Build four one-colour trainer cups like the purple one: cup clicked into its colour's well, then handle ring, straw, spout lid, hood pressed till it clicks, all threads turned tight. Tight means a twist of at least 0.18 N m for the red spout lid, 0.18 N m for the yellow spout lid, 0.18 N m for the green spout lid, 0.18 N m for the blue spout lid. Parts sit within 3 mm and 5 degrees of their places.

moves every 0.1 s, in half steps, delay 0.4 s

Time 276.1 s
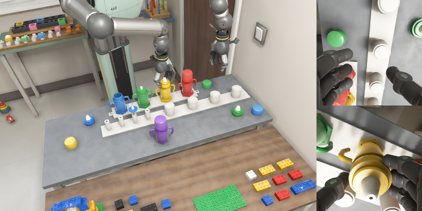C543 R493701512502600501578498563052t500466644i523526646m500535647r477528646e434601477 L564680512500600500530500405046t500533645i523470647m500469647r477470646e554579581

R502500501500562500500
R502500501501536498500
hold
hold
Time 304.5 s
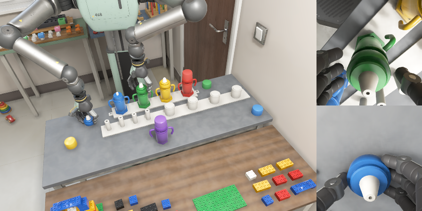C543 R390728474500600499409500540050t500465644i523525646m500533647r477524646e333611488 L462701502499600501589501455071t500545645i523456646m500457647r477457646e528597494

L501500503501392498500e500512500
L501500503501396498500e494494495
L499498502500414500500e491480496
L499498502500438500500
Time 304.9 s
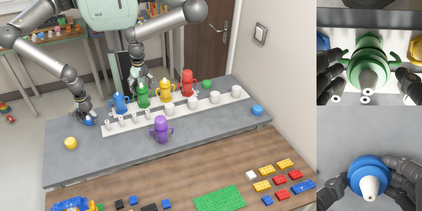C543 R390728474500600499409500540050t500465644i523525646m500533647r477524646e333611488 L462700502499600500594501535071t500545645i523456646m500457647r477457646e529600494

L499500502500468500500
L501500503500490500500
L501498503
hold
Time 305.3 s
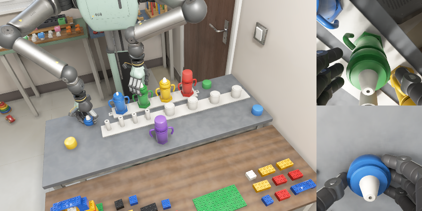C543 R390728474500600500409500540050t500465644i523525646m500533647r477524646e333610488 L462700502499600500548500588071t500545645i523456646m500457647r477457646e528599494

L499498502t500498500i500502500m500501499r500502500
Lt500494500i500506500m500505499r500505500
L497498501t500491500i500509500m500508500r500509500
Lt500489500i500511500m500510500r500511500
L499500502500504500500t500495500i500503500m500503500r500503500
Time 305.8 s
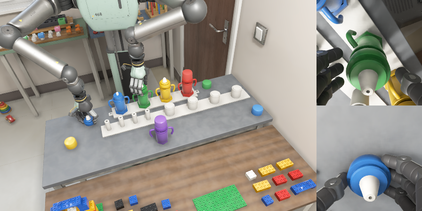C543 R390728474500600500409500540050t500465644i523525646m500533647r477524646e333611488 L462700502499600500540500592071t500545645i523456646m500457647r477457646e528599494

L501500503500528500500t500480496i500510499m500510499r500510499
L501500503500556500500t500463487i500518496m500520496r500518496e496490498
L499500502497584501500t500454477i500524493m500528492r500524493
L498498499497604501500t500458480i500517495m500529492r500519494
